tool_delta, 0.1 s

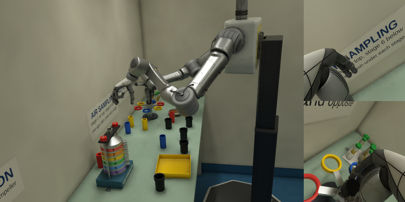R -69 635 1798, -1 100 -1, 9 1 100, 30, tips 15 26 134, 26 74 135, 6 72 135, -11 47 60. L -188 467 1337, 0 100 0, 98 0 -21, 72, tips 11 -7 134, 26 -95 135, 7 -95 135, -11 -43 71. Base. Camera 1589, -3 33 94, 100 8 0

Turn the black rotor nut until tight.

R501500499499500524485t501521494i498489497m500493498r500500500 L500499501500500500501t500500500i500500500m500500500r500499500
